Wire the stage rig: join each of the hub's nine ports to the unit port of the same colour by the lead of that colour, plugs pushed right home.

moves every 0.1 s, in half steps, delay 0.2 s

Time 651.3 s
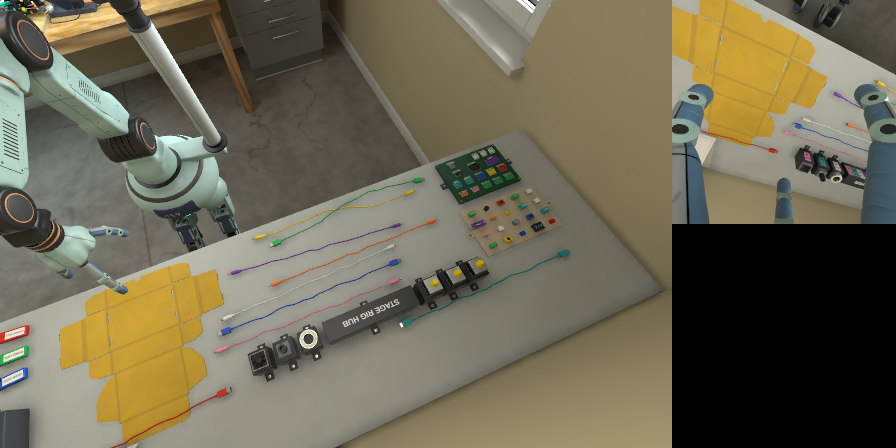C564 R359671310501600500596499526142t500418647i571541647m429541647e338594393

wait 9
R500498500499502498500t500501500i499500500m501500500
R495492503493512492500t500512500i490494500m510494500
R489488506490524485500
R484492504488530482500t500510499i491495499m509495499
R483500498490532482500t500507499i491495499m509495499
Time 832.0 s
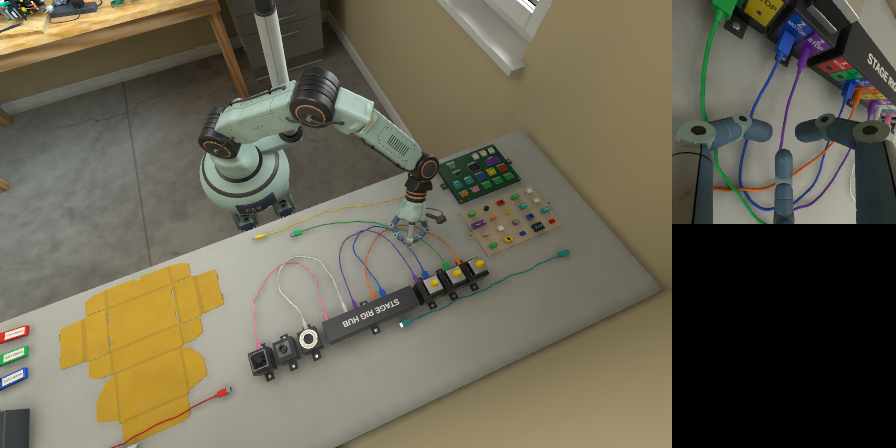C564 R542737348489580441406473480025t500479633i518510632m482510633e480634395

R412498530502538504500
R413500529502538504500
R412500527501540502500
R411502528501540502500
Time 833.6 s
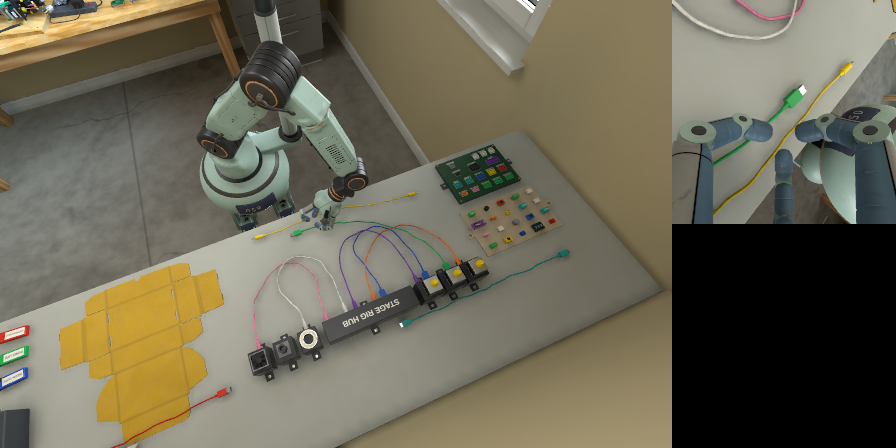C564 R467742371444582485438471573025t500479633i518510632m482510633e460615389

R500500500
R496502497
R485516490500508500500
R473532480500518500500
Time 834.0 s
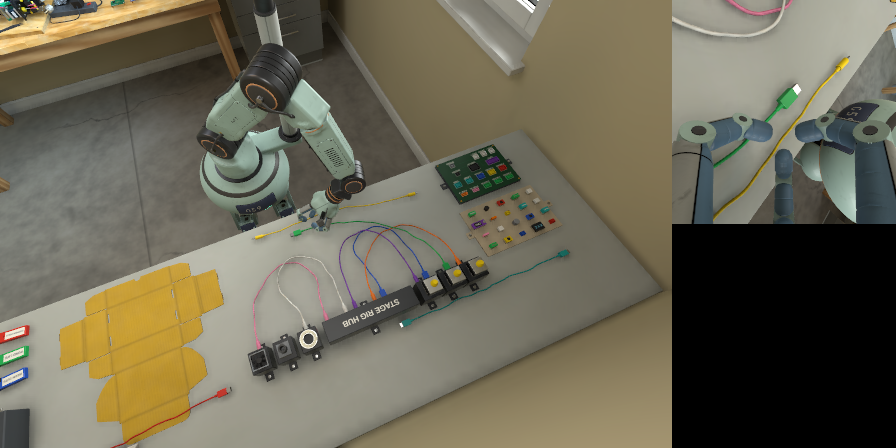C564 R466742371443581486440470575025t500479633i518510632m482510633e460616389

R471538480500520500500
R475536484499518498500
R484532491
R488528495500504500500
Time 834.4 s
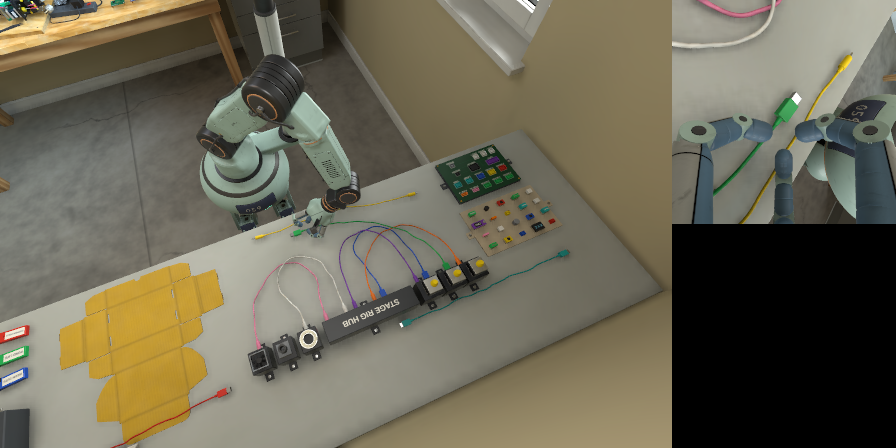C564 R461748368442581493448470580025t500479633i518510632m482510633e462619383

R494516497
hold
R498502501
hold
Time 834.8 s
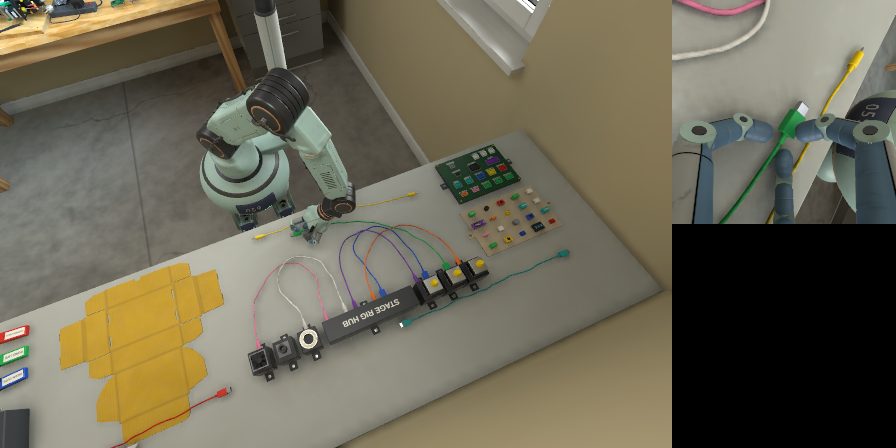C564 R459753366442581495452471583025t500480632i518510632m482510633e463622380

Rt500504500i496498500m504497500
R497504504
R497508506t500504500i496498500m504497500
Rt500504500i496497500m504497500
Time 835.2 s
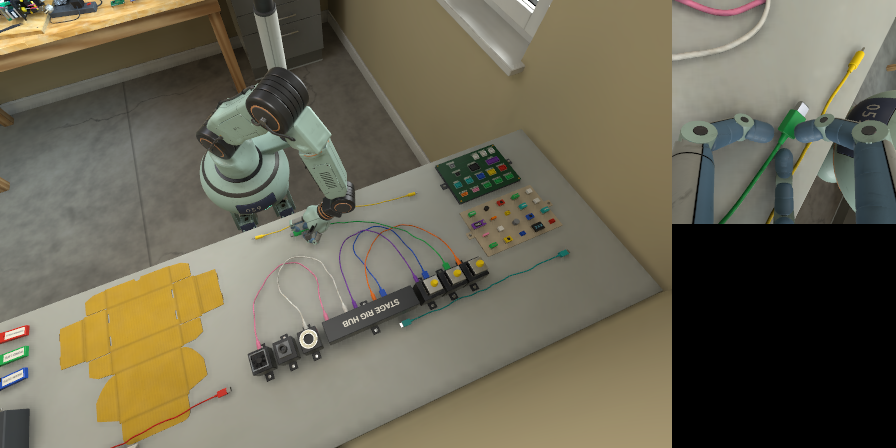C564 R459753366442581495452471583021t500482632i516509633m484509633e463622380

R499508503i496497500m504498500
R498508501t500504501i496497500m504497500
R498508501t500504501i495498500m503497500
Rt500504501i499500500m503497500
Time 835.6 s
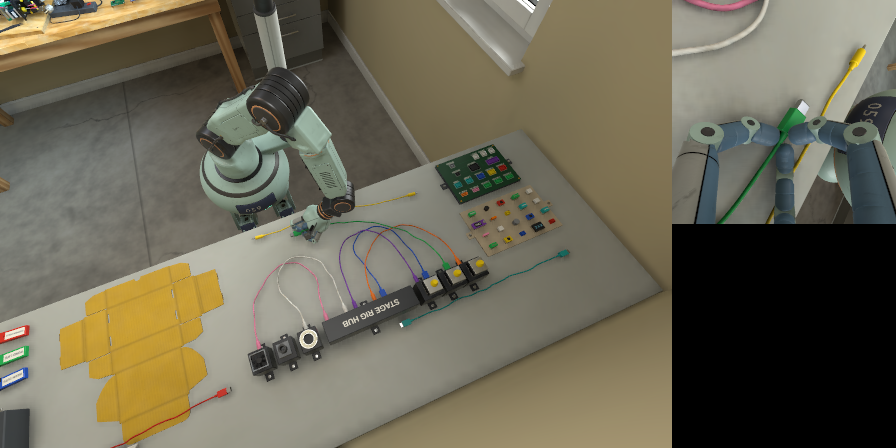C564 R459754367442582495452471583010t500487632i512506633m490507632e463622380

Rt500505500m500499500
Rt500501500
Rt500503497i494497497m505496496
R498502501t500503497
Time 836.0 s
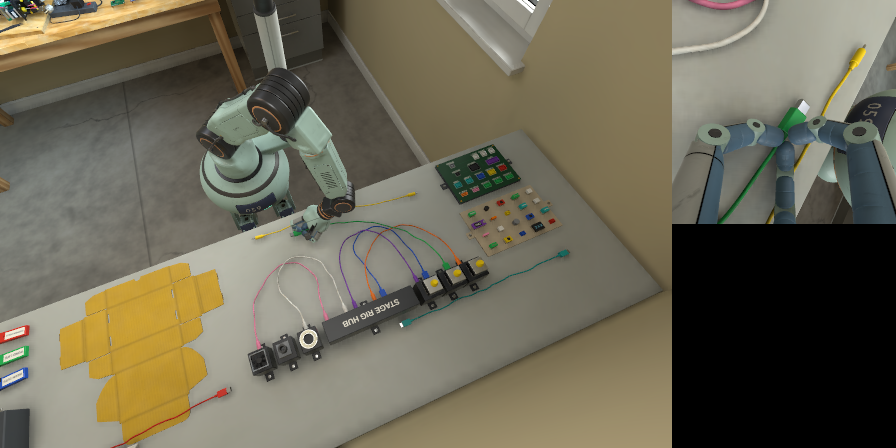C564 R459754367442581495452471583006t500491633i512507633m492507633e464623380

R500486500
R505466497500498500500t500504497i494497497
R518450490498486501500t500504497i496498498m506495496
R528446485498474501500t500505497i496498498m506495495
R538454482500468500500i496498498m507494495
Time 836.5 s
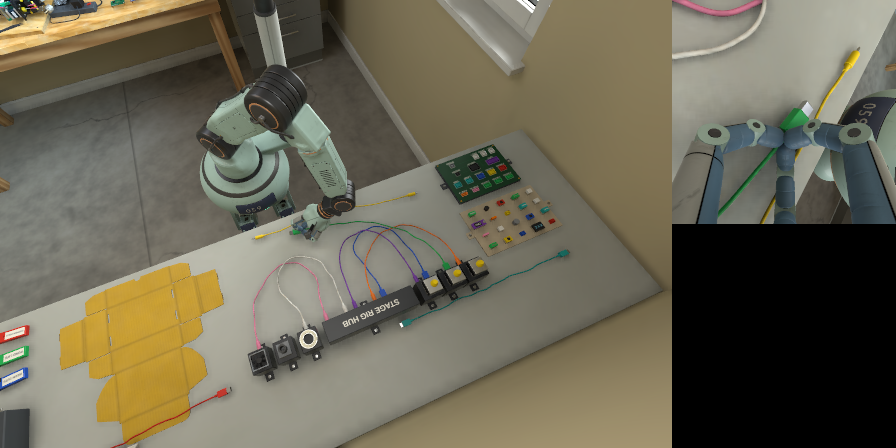C564 R459751367442581495452471583002t500491632i507504630m492506632e462620381

R543462479500466500500t500506496i495498497m508494494
R547468474500464500500t500507495i495497496m509493493
R549476473499464498500i494497496
R551480472497464499500t500508495m510492492
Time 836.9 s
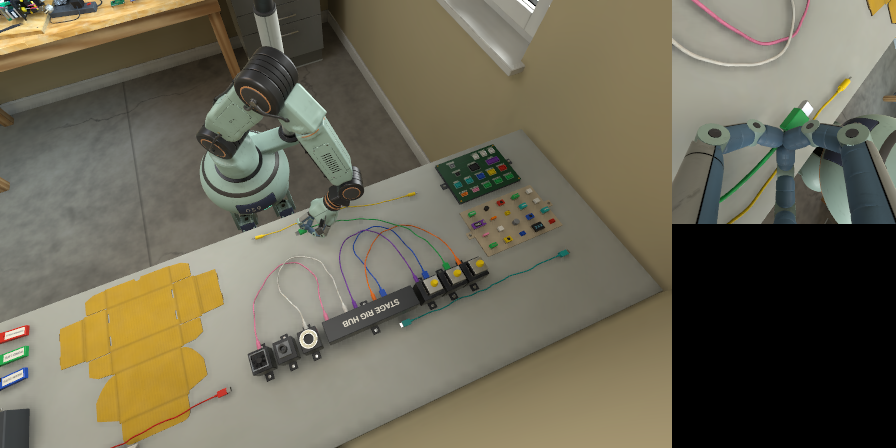C564 R467740362445581482435471570001t500491632i506503630m493506633e458615386

R553484471497464499500t500509494i493496495m511492491
R553490468500464500500i492496494m511491490
R553492468500464500500t500510493i491495493m512491489
R552494469499464498500
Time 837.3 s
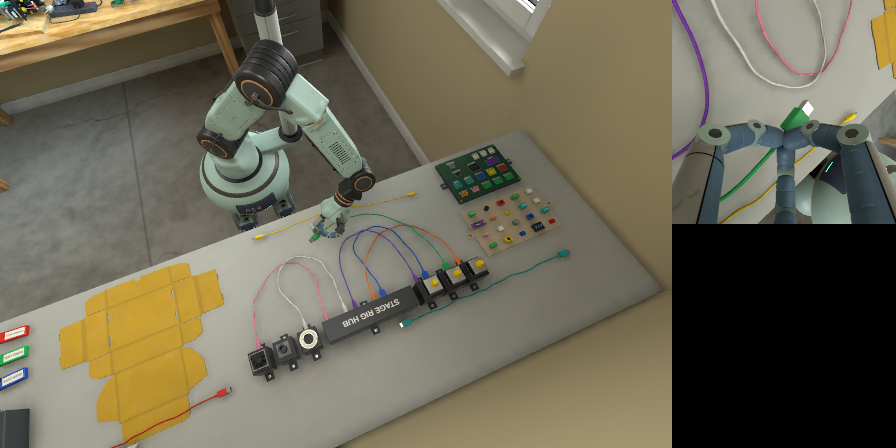C564 R478736356452581467418472550001t500492632i506503630m493506633e459614389

R553496471499464498500t500511492i490494492m513490488
R552500469501464497500i489494492m514489487
R553502468501464497500
R552502467499464498500t500512491i488493490m515489486
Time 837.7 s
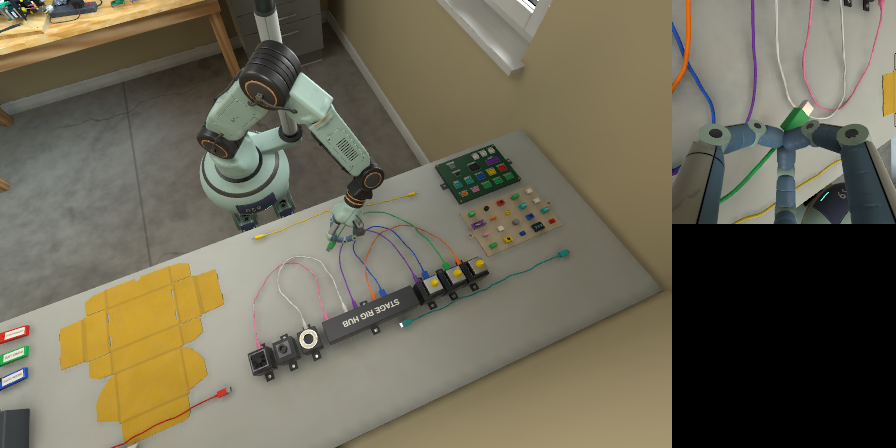C564 R490734349463581455407473526001t500492632i506504630m493507633e460615390

R551504468499464498500t500513491m516488485
R549506469499464498500t500513490i487492489m517488484
R551508468501464497500t500514489i486492488m517487483
R551510468501464497500i486491487m518487482
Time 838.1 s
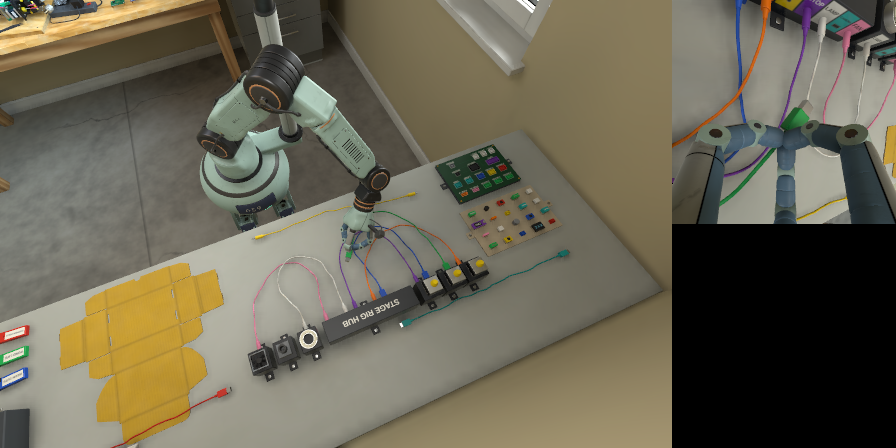C564 R502735341477582447404474500000t500492633i506504630m493507633e462617389

R550512466499464498500t500515488i485491486m518486481
R547514465499464498500i484491486m519486481
R547518465501464497500t500516488i484490485m520486480
R546520463501464497500
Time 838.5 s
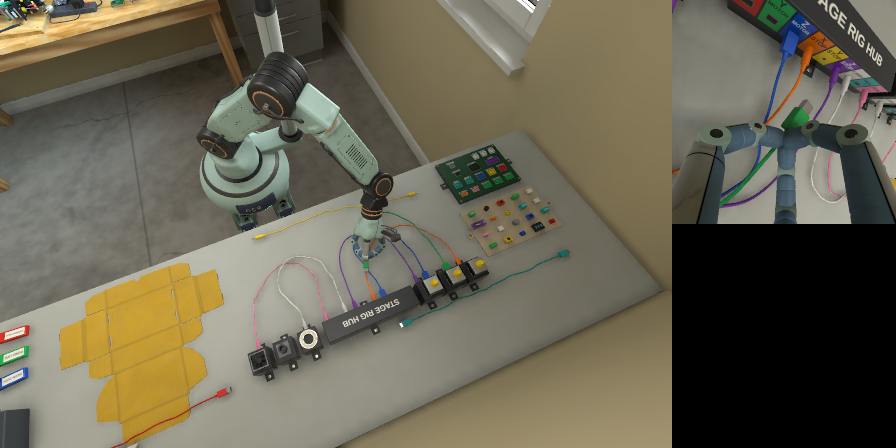C564 R513737334493582443407474474000t500492633i506504630m493507633e464619386

R542524464502464499500t500517486i482490483m521485477
R535528467502466499500i482489482
R526528472501472497500
R513518482501484497500
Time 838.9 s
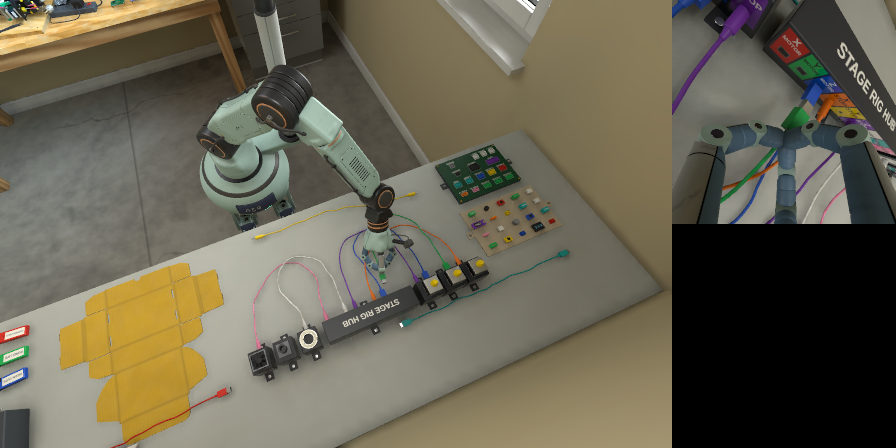C564 R524741326509582444417475450000t500493633i506504631m494507634e465623382

Rt500516487i483490484m520485479
R500500500t500513490i487492489m516487484
hold
hold
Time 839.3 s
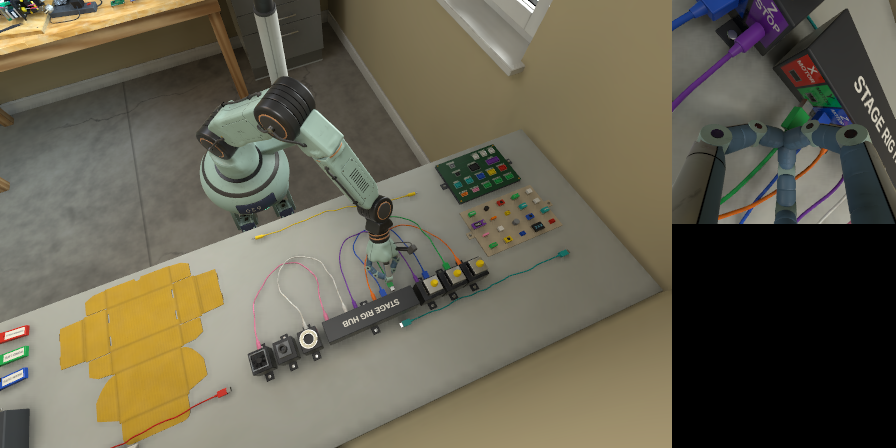C564 R527745322517583446424476439000t500493633i506504631m494507634e466626378

R503506496489504506500
R507512492482508512500
R510510492i486492488m517487483
R504504495495502503500i487492489m516487484
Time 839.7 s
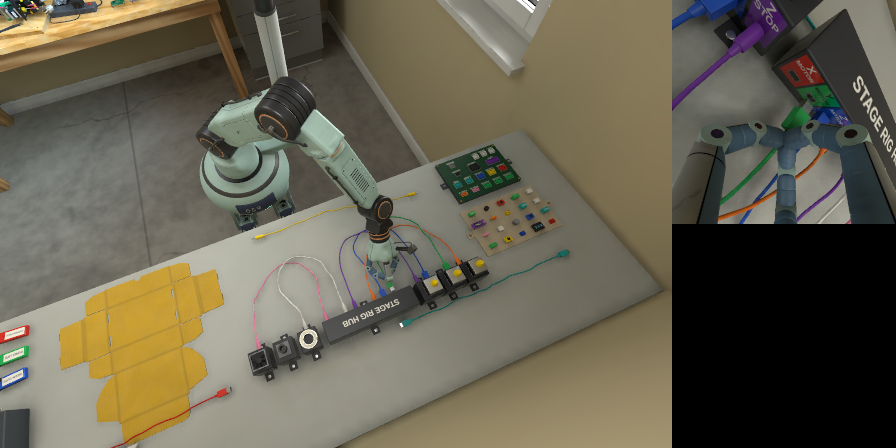C564 R527746322515581444424474441000t500493633i506504631m494507634e467627378

R501498493
R502500492
R504500491
R504500491
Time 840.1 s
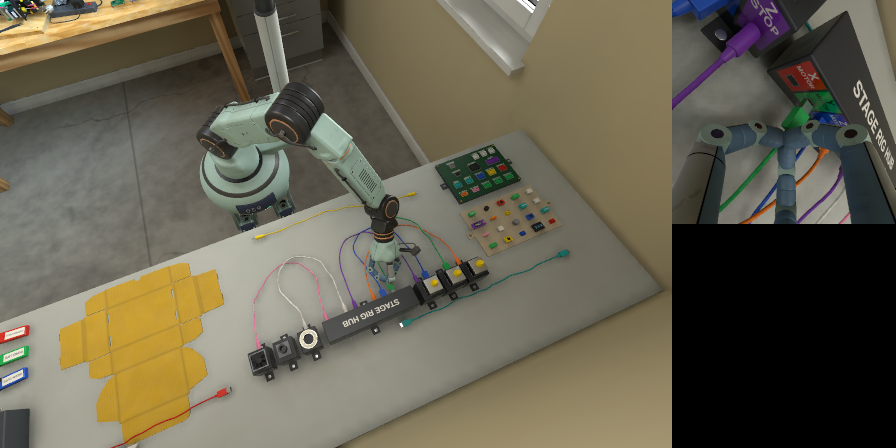C564 R528747320511578439424467445000t500493633i506504631m494507634e471631379

R504500491t500515489i485491487m518486482
R502500492t500516487i483490484m520485479
Rt500517485i481489482m522484476
hold
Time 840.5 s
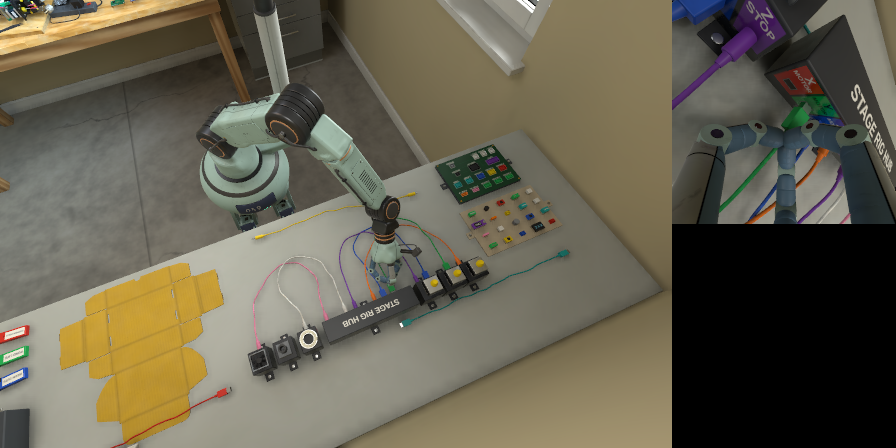C564 R529747319511578439424467445000t500493633i506504631m494507634e471631378

hold
R502500492
R507500487
R507500483
R507500480
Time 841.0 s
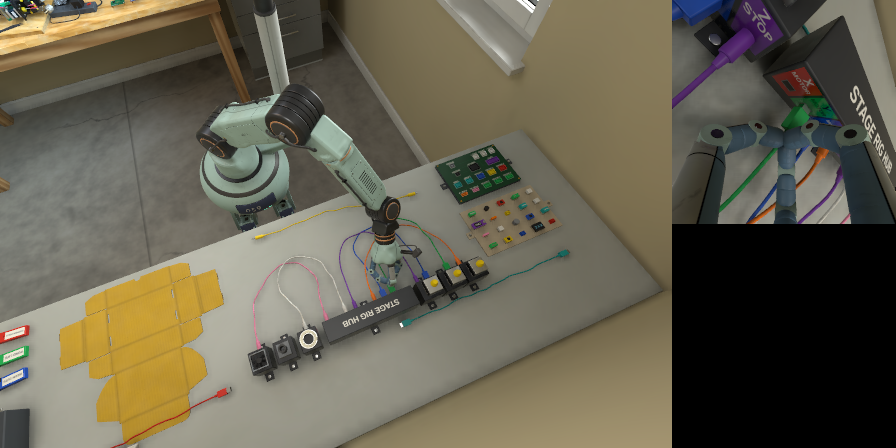C564 R529747319511578439424467445000t500493633i506504631m494507634e471631378

R508500477t500518486
R508502477
hold
hold
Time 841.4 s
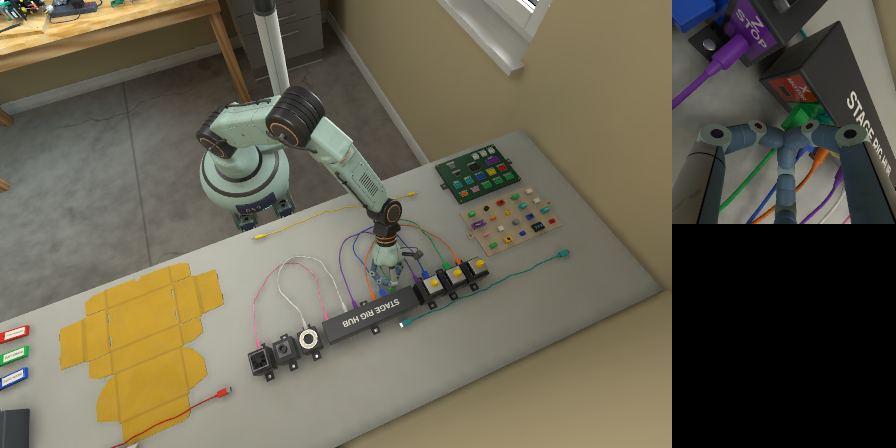C564 R530747317510578439424467445000t500493633i506504631m493507634e471632378

R503500489
R500500496
R500500500
R498502501
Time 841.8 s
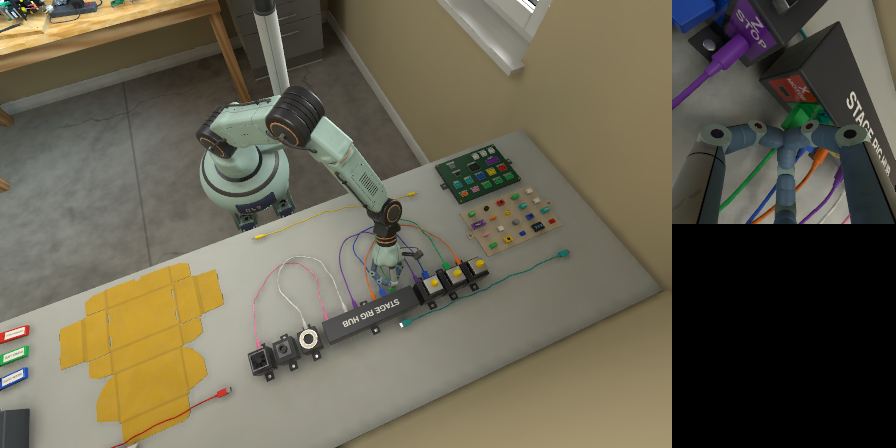C564 R530747317510578439424467445000t500492633i506504631m493507634e471632377

R498502501
Rt500518485
R498500501
hold
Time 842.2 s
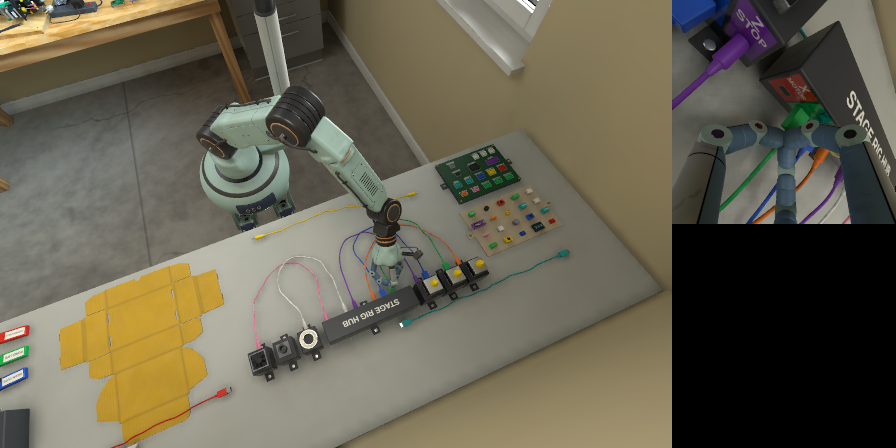C564 R530747317511578438424467445000t500493633i506504631m493507634e471632378

hold
Rt500512489i486492487m516488482
R500500500t500501496i497498497m504494493
Rt500494499i506503501m495500498
Rt500493500i507504502m493501499
Rt500494501m493501500
Rm494501500
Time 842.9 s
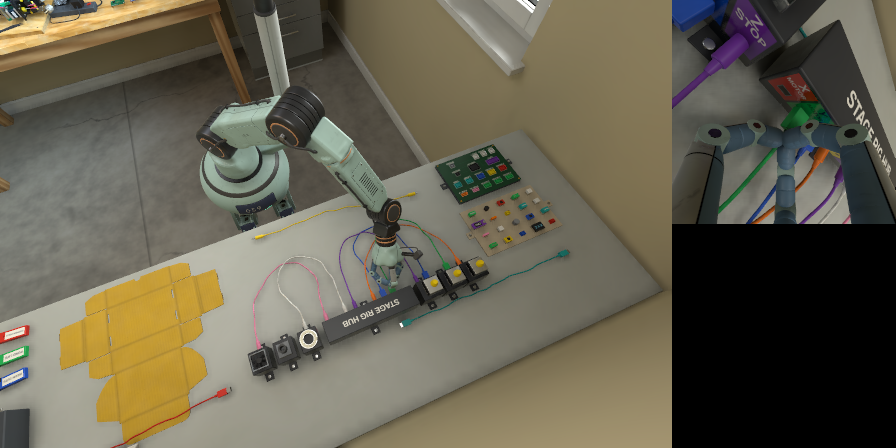C564 R530747317511578438423467445001t500491632i507503630m493506633e471632378

Rt500499500m496501500
hold
hold
hold
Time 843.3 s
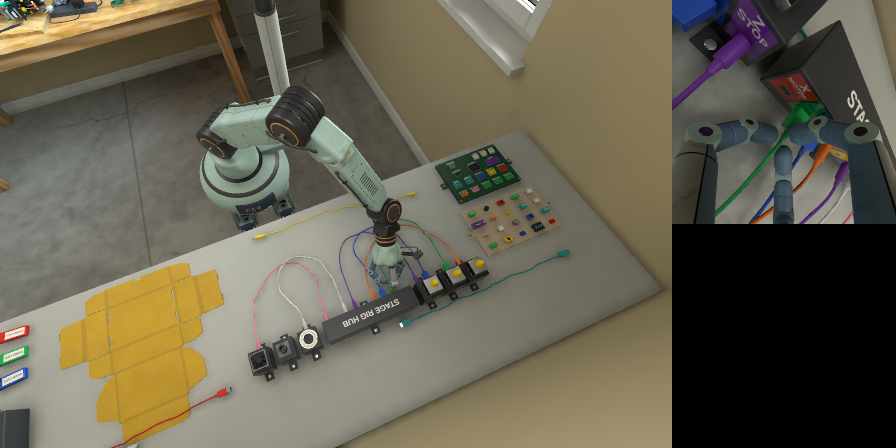C564 R530747317511578439424467445015t500485633i513507633m486507632e471632378

Rm500500501
hold
Rm501500501
hold
R499498503t500495500i505503500m496503500
R497482520502494499500m495504500
R496466539502488499500t500496500
R496464550500478500500m498501500
R500474555500468500500m501500500
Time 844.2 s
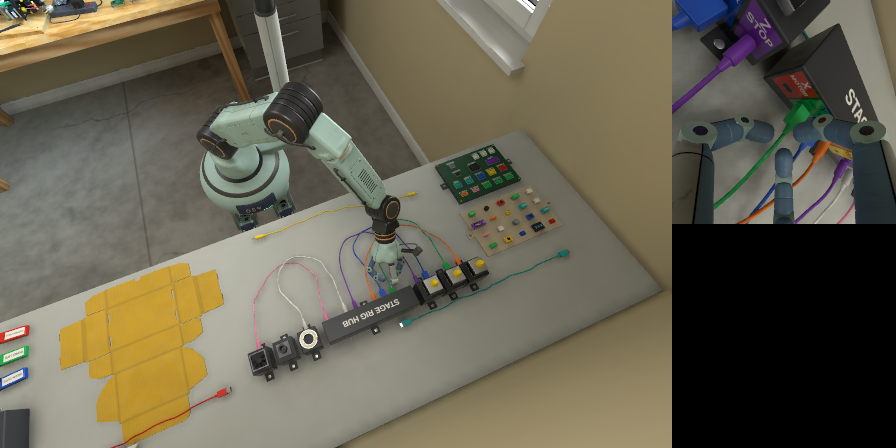C564 R530744320513578439425468442024t500480633i517509633m482510633e470630379

R503482555503464501500
R503486555503464501500
R502488558502464499500
R505490559502464499500
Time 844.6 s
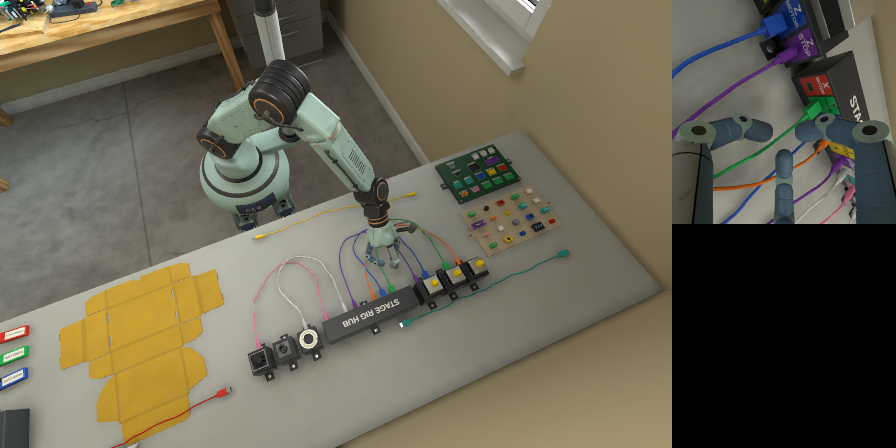C564 R530739332526579444441468426025t500480633i518510633m482511633e464621384

R505492559503464501500
R506494556503464501500
R506496556503464501500
R507498558503464501500
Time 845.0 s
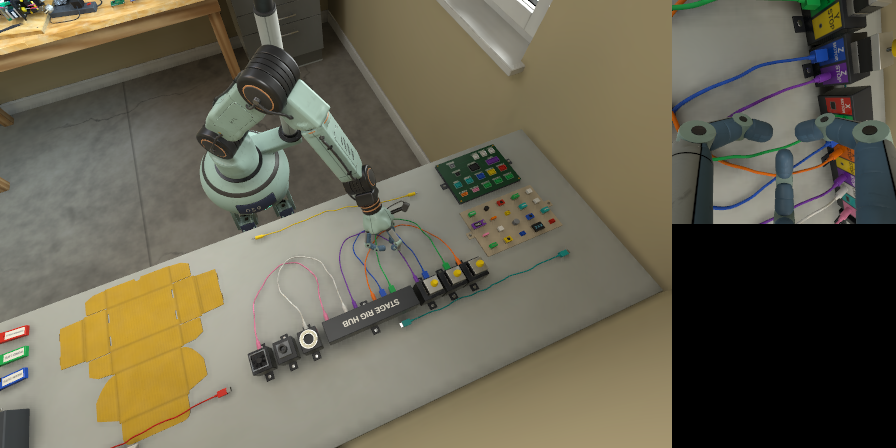C564 R531736345540579454463468413025t500480633i518510633m482511633e459615387

R509498559502462499500
R508498557502462499500
R508498557501464502500
R510500556501464502500
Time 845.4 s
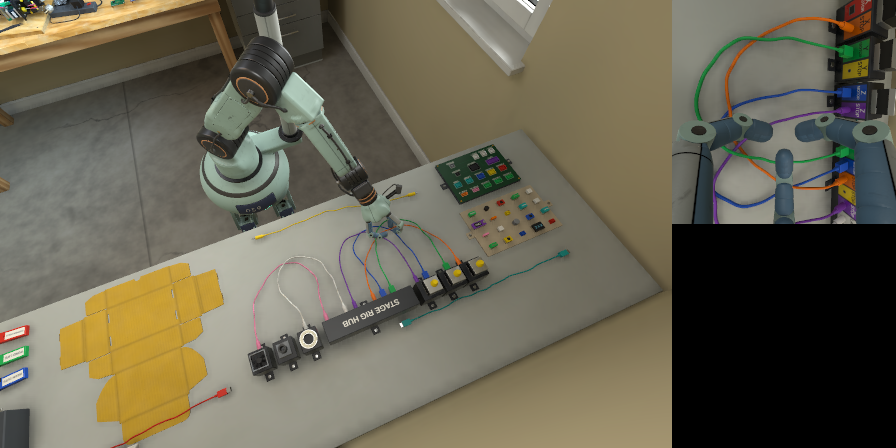C564 R533736359551579468489469406025t500480633i518510633m482511633e457612389

R511502558503464501500
R510502556503464501500
R511502553502464499500
R513504552502466499500
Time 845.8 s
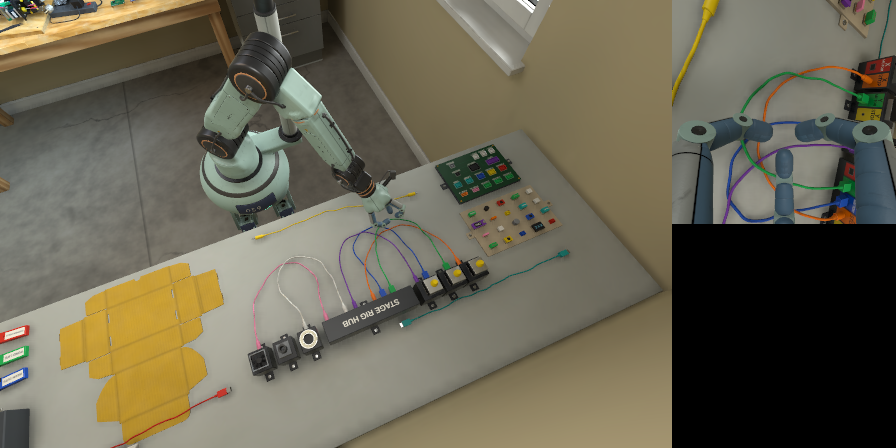C564 R535736371557580483514470406025t500480633i518510633m482511633e456611391

R514506554503466501500
R512508555501466502500
R512512555501464502500
R515514553501464502500
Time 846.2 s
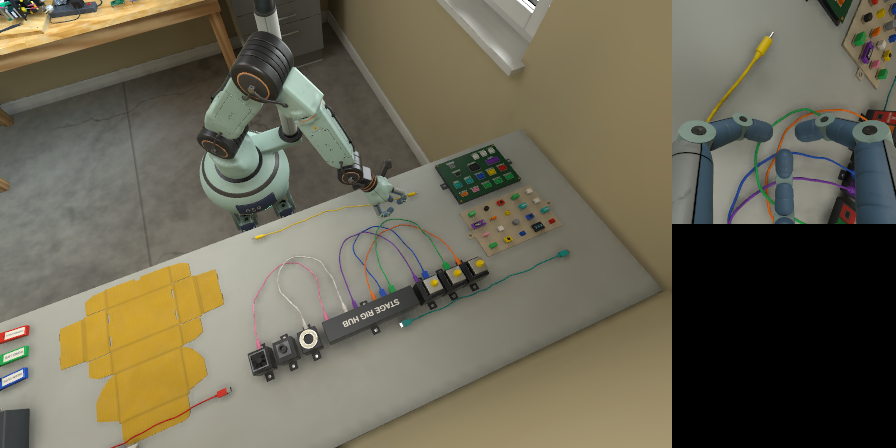C564 R538737384559581500540470413025t500480633i518510633m482511633e457612392

R519520547501464502500
R520524541502466499500
R513516525502478499500
hold
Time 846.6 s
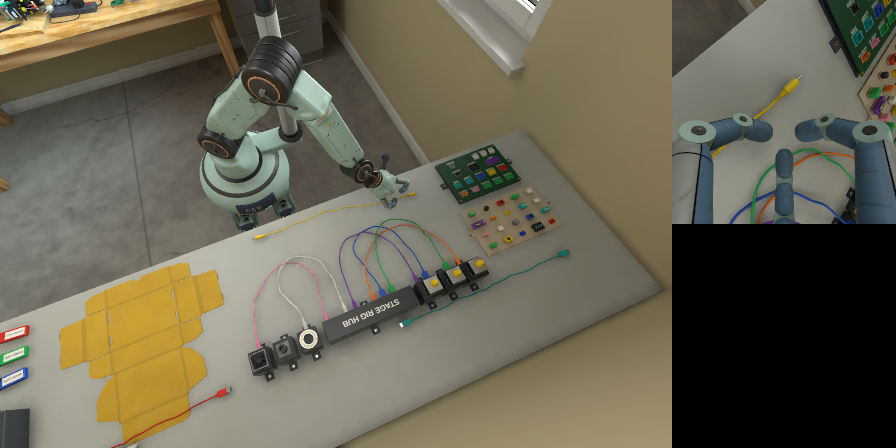C564 R542741394557581513559471425025t500480633i518510633m482511633e461614392

hold
hold
R522516506500502500500
R542532514
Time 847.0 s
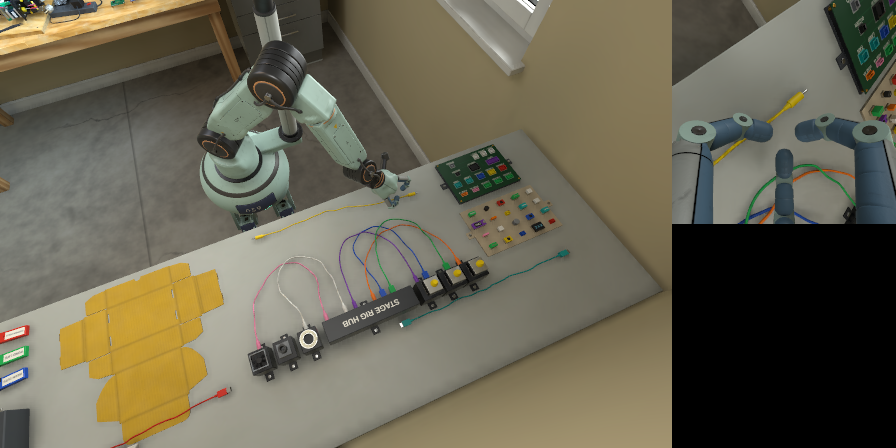C564 R543742396556581517564471429025t500480633i518510633m482511633e463617392

R544538514500502500500
R535536510
R524532507
R515528503
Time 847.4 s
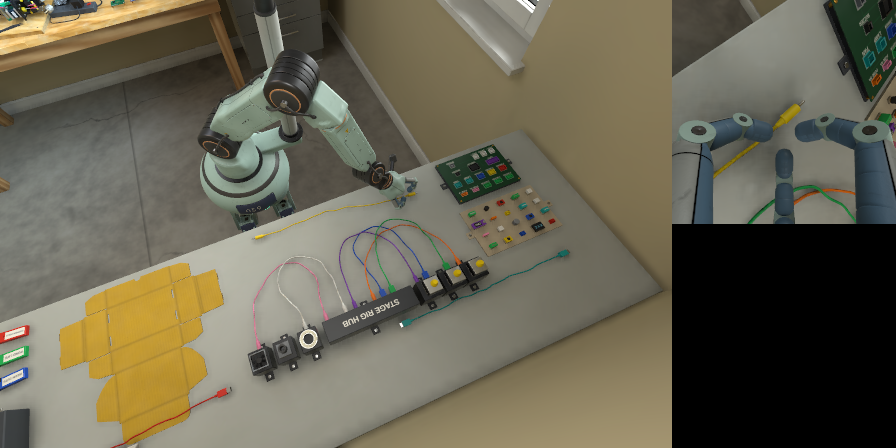C564 R550748399556581517563471428025t500480633i518510633m482511633e470622393

R507516501500502500500
hold
Rm499499500
hold
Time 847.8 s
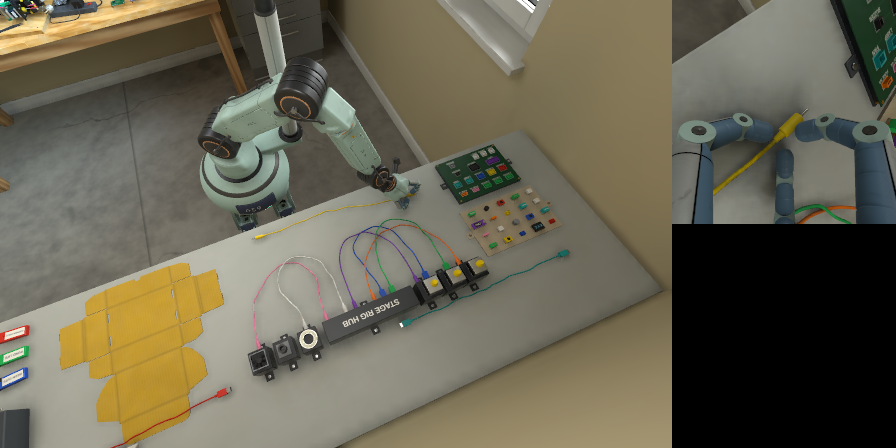C564 R553753399556581516563471428024t500480632i518510633m483511633e474627393

R500504500t500505500i495498500m504496500
R500506500
R501508502i495497500m504497500
R501508502t500504501i496497500m504497500
R502508499t500503501i496497500m504496500
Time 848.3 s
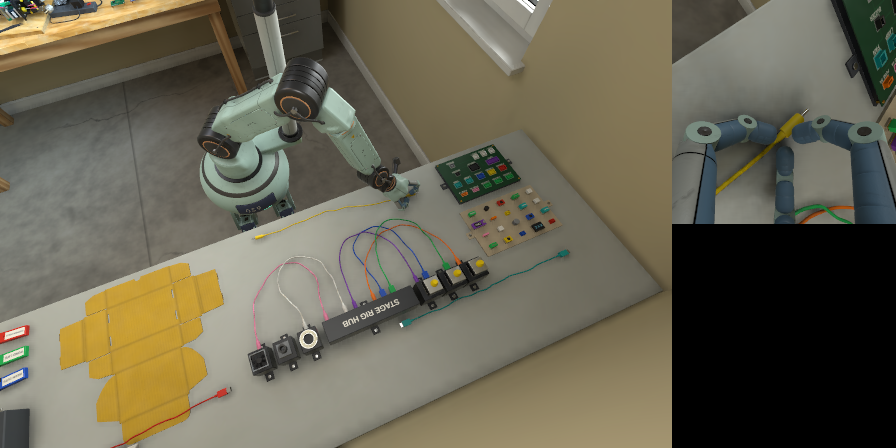C564 R553753400556581516563471427016t500484632i514508633m487509633e474627393

R502508499t500504501i495497500m504496500
R502508499t500505500i499500500m504496500
Rt500505500m504497500
Rt500502498i497498498m502498498
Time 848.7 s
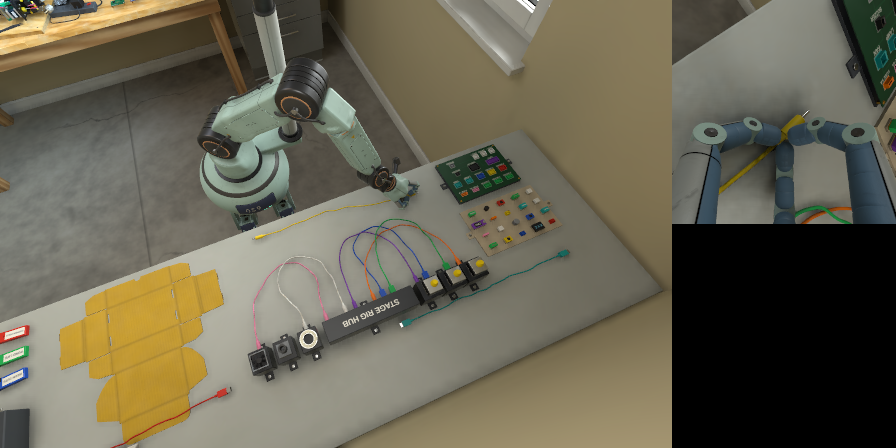C564 R553753400556581516563471428007t500489633i511507633m491506633e475627393

Rt500504497i494495497m505496496
Ri493495496m506495495
Rt500505497i492495496
R500498500t500506496i493496497m507495494
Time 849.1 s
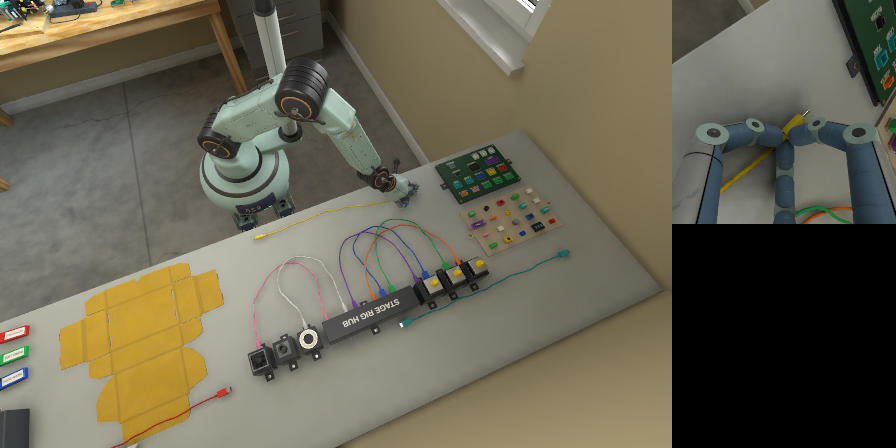C564 R553754400556581516562471427005t500490633i510506632m492506633e475627393

R502486499i495497498m507494494
R502470499t500506496i495497497m508493493
R498460501t500507495i494497496m509493492
R498472501m510492492
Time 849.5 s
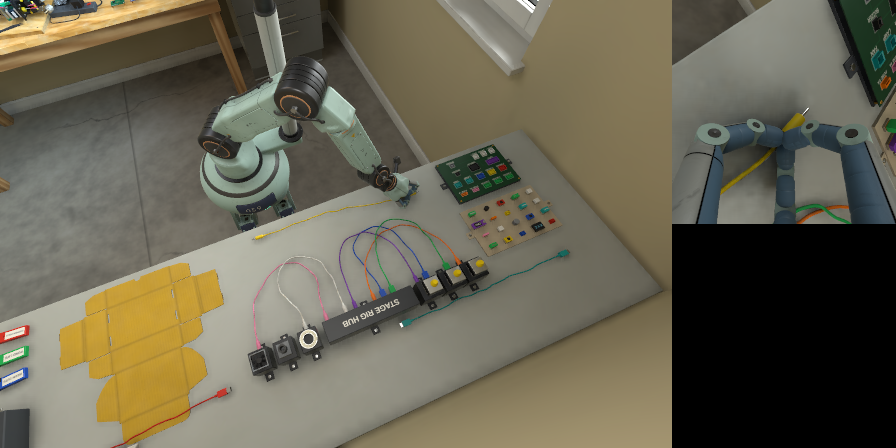C564 R553752400556581516563471427001t500491633i506503630m493506633e474627393

Rt500508494i493496495m511492491
Rt500509494
Ri492496494m512491489
hold
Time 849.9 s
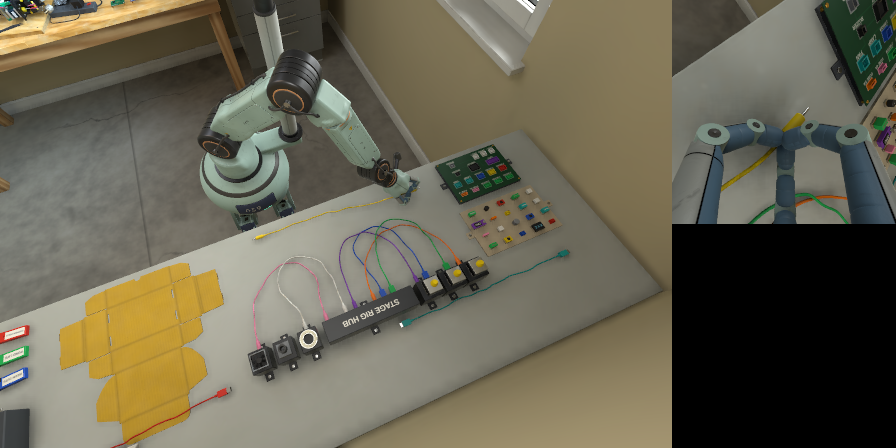C564 R553747400556581516562471427001t500491633i506503630m493506633e471623394

R499496498499502498500t500510493i490495493m513490488
R501480493503510494500
R501464486509522491500t500511492i489494492m515489487
R502462471509530488500
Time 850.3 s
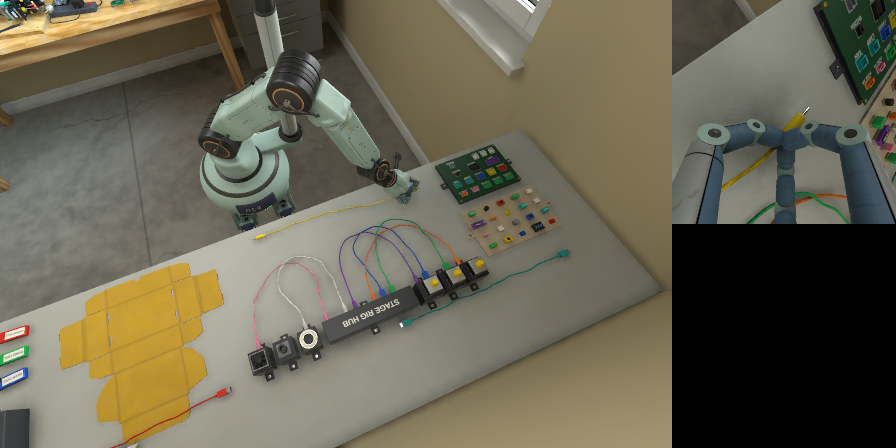C564 R553746399557580515561471426001t500491633i506503630m493506633e471623394

R506466460507532487500t500513491i488493491m516489485
R506474453505534488500t500513490i487493490m517488484
R507480451503536489500
R508486448501536490500
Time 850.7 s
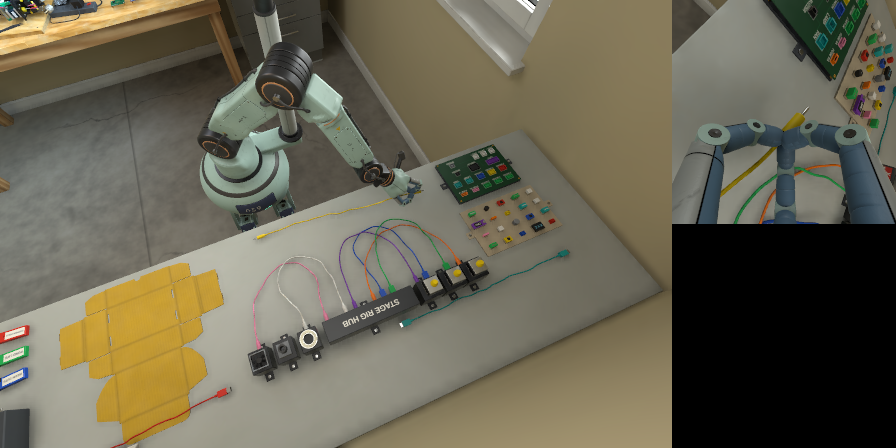C564 R554738391568573505538471412000t500491633i505503630m493506634e466618393

R507492446500538491500
R509494445499538494500
R509496445495538496500t500515488i485492487m519487481
R509498445495538496500t500517487i484491485m520486479
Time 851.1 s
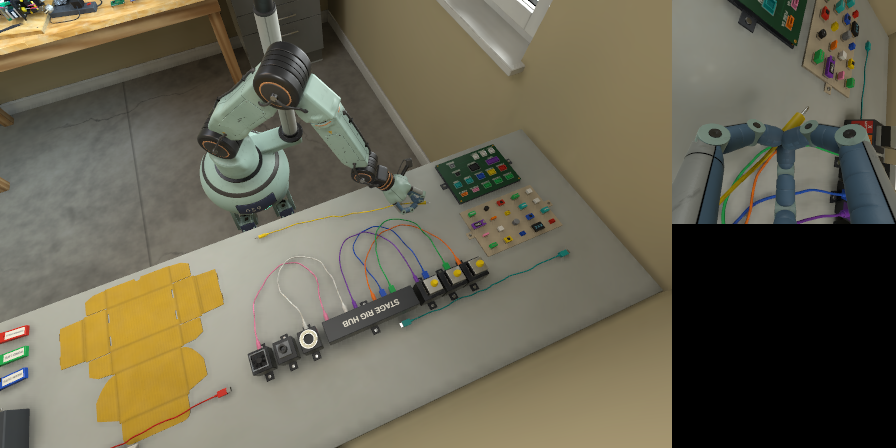C564 R556735380571569489514470405000t500491633i505503630m493506634e465618393

R509502445496538497500t500517486i483491484m521486478
R509504445496538500500i483490484m522485477
R510504447496538502500t500518485i482490483
R510506447499540503500m522484476
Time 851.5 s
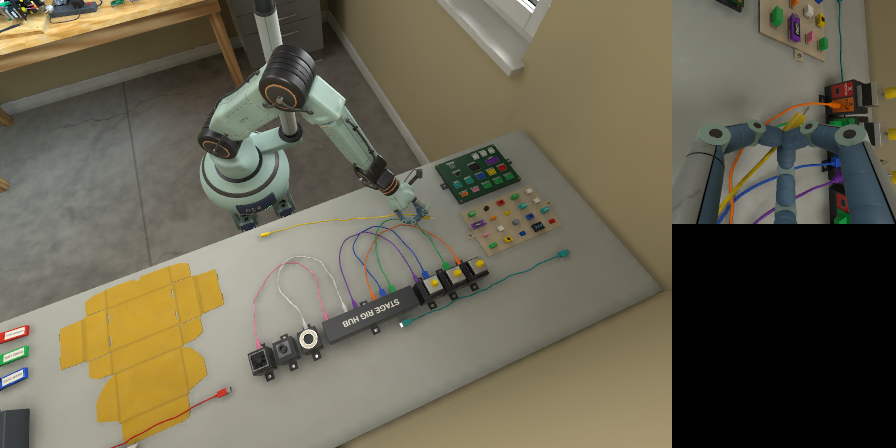C564 R558735368567567468487468406000t500491633i505503630m493507634e468620394

R509508450502540504500
R509510450504538503500
R510512451505538504500
R510514451507536505500t500516487i483490485m521485478
